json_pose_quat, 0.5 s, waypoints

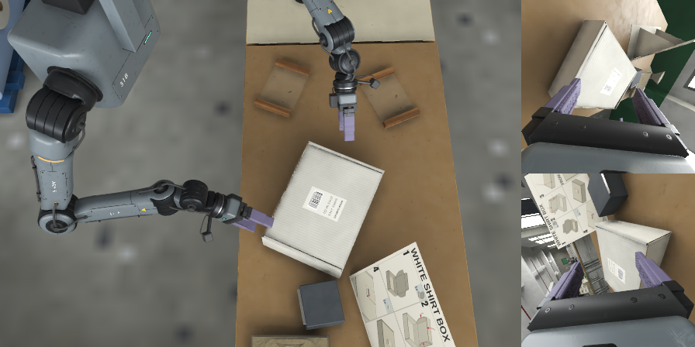R 489 -216 199, 84 9 -53, -53 -5 -85, 94. L 627 134 217, 31 -65 -70, 29 -63 72, 94. Base. Camera 717 -582 1603, -19 34 -92, 93 37 -5
{"right": {"position": [0.489, -0.216, 0.199], "rotation": [0.359, -0.650, 0.586, -0.323], "gripper": 0.094}, "left": {"position": [0.627, 0.134, 0.217], "rotation": [0.380, 0.899, 0.199, 0.087], "gripper": 0.094}, "base": [0.000, 0.000, 0.000]}

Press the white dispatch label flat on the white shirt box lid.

{"done": true}
